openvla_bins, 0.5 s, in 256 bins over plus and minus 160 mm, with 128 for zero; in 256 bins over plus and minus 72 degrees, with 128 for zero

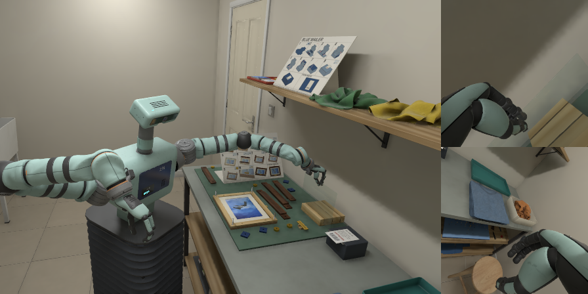R -212 231 775, -5 94 33, 86 21 -47, 33, tips 13 17 105, 20 62 105, 6 62 105. L 487 177 1426, 19 90 40, -93 30 -23, 0, tips 13 -32 105, 20 -42 106, 4 -42 104. Base. Camera 1635, 5 -94 -33

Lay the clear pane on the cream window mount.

128 128 128 128 128 128 103 128 128 128 128 128 128 128 128 128 130 93 115 128 128 128 0 128 128 128 128 128 128 128 128 128 128 128 128
